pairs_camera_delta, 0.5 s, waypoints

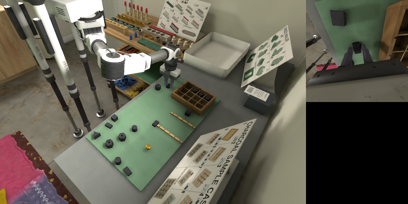R 95 -106 1067, -2 69 72, 80 44 -40, 28. Base. Camera 1526, 2 -69 -72

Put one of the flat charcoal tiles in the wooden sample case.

position x=+0 y=+0 z=+0 rotation rx=+0.0 ry=+0.1 rz=+0.0 grip=-28 | base forward=+0 left=+0 turn_left=+0.0
